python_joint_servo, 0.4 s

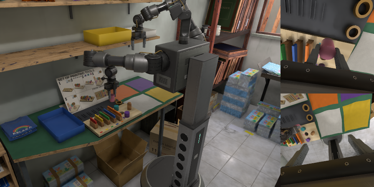R joints 153 -8 -134 96 -26 57 -157, 457 5 489, 0 0 -100, 0 -100 0, 110. L joints 91 38 -111 110 -70 -6 -18, 472 269 140, 0 0 -100, 2 -100 0, 39. Torso joints 824. Base. Camera -699 1100 895, 64 -62 -46, -69 -72 2
right.servo_j([2.668, -0.141, -2.346, 1.673, -0.449, 0.989, -2.747])
right.gripper.move(0.110)
left.servo_j([1.595, 0.670, -1.940, 1.926, -1.228, -0.104, -0.317])
left.gripper.move(0.039)
torso.move(0.824)
base.move(0.000, 0.000, 0.000)

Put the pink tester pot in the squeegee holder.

right.servo_j([2.669, -0.139, -2.346, 1.673, -0.449, 0.989, -2.748])
left.servo_j([1.600, 0.697, -1.965, 2.180, -1.242, -0.192, -0.105])
left.gripper.move(0.033)
